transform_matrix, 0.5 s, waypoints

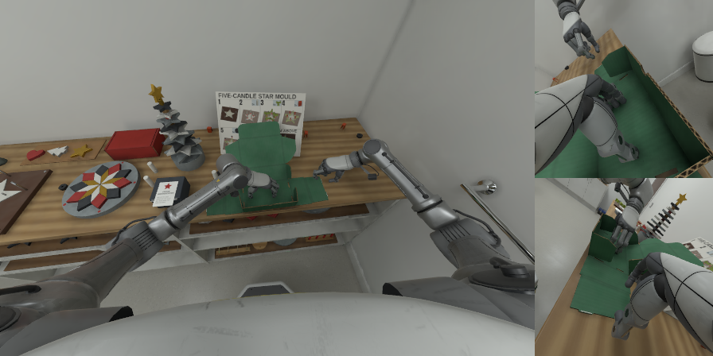R 567 -287 52, 4 21 -98, 19 96 21, 30, tips 14 19 122, 16 82 124, 6 47 80, -10 44 72. L 529 -17 17, 1 -1 -100, -10 99 -1, 82, tips 11 -1 133, 25 -99 135, 6 -100 135, -11 -102 131. Base. Head -4 53. Camera 125 -7 692, 59 -4 -80, -8 -100 0
right matrix: -0.981 0.188 0.039 0.567 0.192 0.960 0.205 -0.287 0.001 0.209 -0.978 0.052; gripper: 0.030; thumb: 0.014 0.019 0.122; index: 0.016 0.082 0.124; middle: 0.006 0.047 0.080; ring: -0.010 0.044 0.072
left matrix: -0.994 -0.104 0.013 0.529 -0.104 0.994 -0.010 -0.017 -0.012 -0.011 -1.000 0.017; gripper: 0.082; thumb: 0.011 -0.001 0.133; index: 0.025 -0.099 0.135; middle: 0.006 -0.100 0.135; ring: -0.011 -0.102 0.131
base: 0.000 0.000 0.000
head: -0.076 0.932

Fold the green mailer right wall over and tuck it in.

right matrix: -0.981 0.192 0.039 0.568 0.196 0.960 0.202 -0.286 0.002 0.205 -0.979 0.027; thumb: 0.015 0.018 0.122; middle: 0.007 0.047 0.079
left matrix: -0.995 -0.104 0.004 0.529 -0.104 0.995 0.002 -0.014 -0.004 0.001 -1.000 0.004; gripper: 0.081; thumb: 0.011 -0.003 0.134; index: 0.025 -0.099 0.136; middle: 0.006 -0.101 0.136
head: -0.074 0.931
